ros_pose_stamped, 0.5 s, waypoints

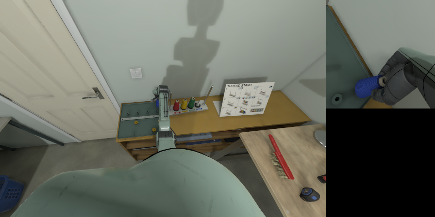R 691 343 99, 14 -10 -99, 60 80 0, 20, tips 20 28 149, 21 81 150, 8 52 87, -13 48 78. Base. Head 24 54. Camera 97 30 865, 54 24 -81, 41 -91 0
pose: {position: {x: 0.6912, y: 0.3431, z: 0.0987}, orientation: {x: 0.317, y: 0.945, z: -0.025, w: 0.081}}
gripper: {position: 0.0198}
thumb: {thumb_x: 0.0195, thumb_y: 0.0279, thumb_z: 0.1486}
index: {index_x: 0.0205, index_y: 0.0814, index_z: 0.1501}
middle: {middle_x: 0.0080, middle_y: 0.0524, middle_z: 0.0871}
ring: {ring_x: -0.0133, ring_y: 0.0483, ring_z: 0.0778}
base: {forward: 0.0000, left: 0.0000, turn_left: 0.000}
head: {pan: 0.420, tilt: 0.937}

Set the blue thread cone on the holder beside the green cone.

pose: {position: {x: 0.6912, y: 0.3433, z: 0.1293}, orientation: {x: 0.317, y: 0.945, z: -0.025, w: 0.081}}
gripper: {position: 0.0042}
thumb: {thumb_x: 0.0205, thumb_y: 0.0441, thumb_z: 0.1455}
index: {index_x: 0.0226, index_y: 0.0662, index_z: 0.1460}
middle: {middle_x: 0.0081, middle_y: 0.0524, middle_z: 0.0795}
ring: {ring_x: -0.0133, ring_y: 0.0488, ring_z: 0.0715}
